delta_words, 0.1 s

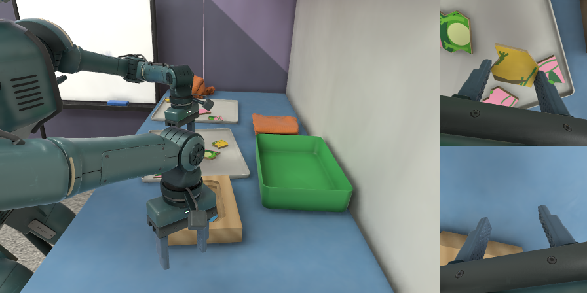R -55 421 454, 0 100 0, -82 0 -57, 66. L -99 410 915, 5 100 1, -50 4 -86, 60. Base. Camera 498, 1 42 91, 100 -3 0

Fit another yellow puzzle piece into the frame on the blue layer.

R right 1 down 7 near 8 cw 2 L right 18 up 1 near 61 tipnear 1 ccw 8 close 9 B500500500
